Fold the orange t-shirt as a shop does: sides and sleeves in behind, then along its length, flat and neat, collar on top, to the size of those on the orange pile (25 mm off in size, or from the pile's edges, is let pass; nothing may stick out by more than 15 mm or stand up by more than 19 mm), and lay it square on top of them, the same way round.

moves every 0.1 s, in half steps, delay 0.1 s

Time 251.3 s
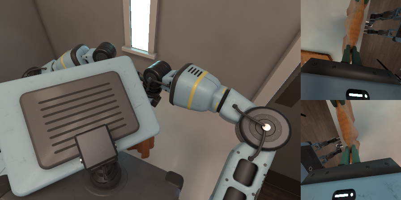C545 R491633361479597512549500587007e562580305 L464632375515599492452500412007e386612376

B501528502
B501530502
B502532502
B502533502
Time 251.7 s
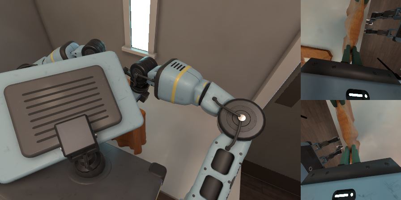C545 R479634366478597512548500588007e551580311 L453632381515599492452500412007e375612381

B502534502
B501536502
B501537502
B502538502
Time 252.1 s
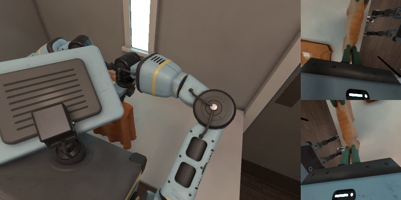C545 R466634373478597512548500588007e537580318 L439632388515599492453500412007e361612387

L500500500 B502539502
B502540502
B502539502
B502539502
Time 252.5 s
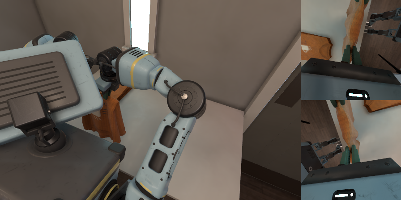C545 R449634381478597512547500588007e521580326 L422632395515599492453500412007e345612394

B502539502
B502539502
B501538502
B501538502
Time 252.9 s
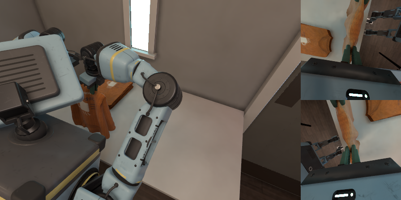C545 R433634388478597511547500588007e505580333 L406632402515599492454500411007e328612401

B502537502
B502535502
B502533502
B501532502
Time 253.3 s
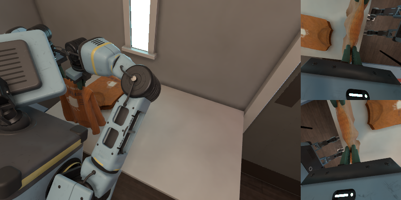C545 R417634395478597511546500589007e490580341 L390632409515598492454500411007e313612407

B501530502
B501528502
B501526501
B501524501
